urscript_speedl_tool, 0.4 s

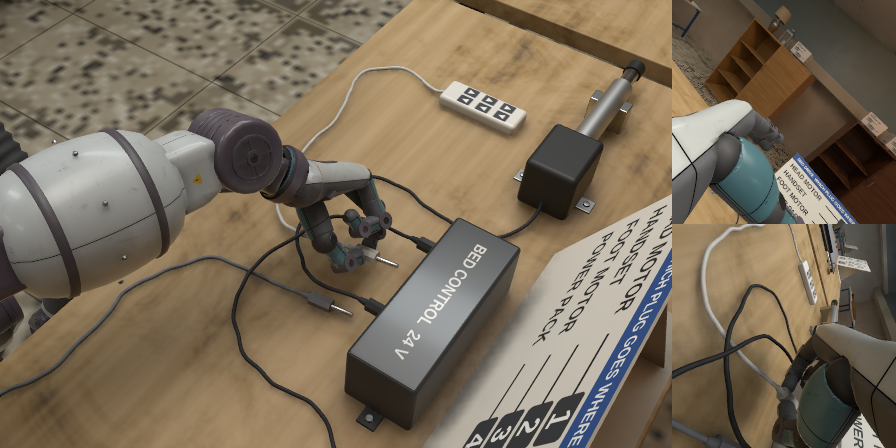R 66 827 687, 47 79 -39, 58 6 81, 1, tips 23 42 133, 28 74 136, 9 54 82. L 24 450 969, 22 22 -95, -98 2 -22, 119, tips 21 13 152, 30 -130 154, 6 -130 154. Camera 871, 2 74 67, 100 -3 0

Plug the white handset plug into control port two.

speedl(in_tool([-0.029, -0.002, 0.026, 0.03, 0.01, -0.02]), a=5) # right
rq_move(255) # right
set_thumb([0.001, -0.004, -0.002]) # right
set_index([-0.001, 0.003, 0.000]) # right
set_middle([0.000, 0.006, -0.005]) # right
speedl(in_tool([0.000, 0.000, 0.000, 0.00, 0.00, 0.00]), a=5) # left
rq_move(0) # left
set_thumb([0.000, 0.000, 0.000]) # left
set_index([0.000, 0.000, 0.000]) # left
set_middle([0.000, 0.000, 0.000]) # left
